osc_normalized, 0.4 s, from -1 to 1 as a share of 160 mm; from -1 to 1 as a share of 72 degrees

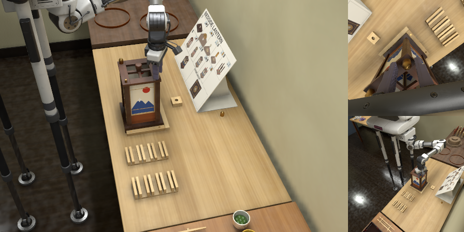R 552 -273 283, 1 -1 -100, -49 -87 1, 34. Base. Camera 294 -1493 1275, 18 69 -70, 97 -24 2

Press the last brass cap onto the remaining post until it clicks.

[0.438, -0.021, 0.335, -0.007, -0.026, 0.306, 0.31, 0.000, 0.000, 0.000]
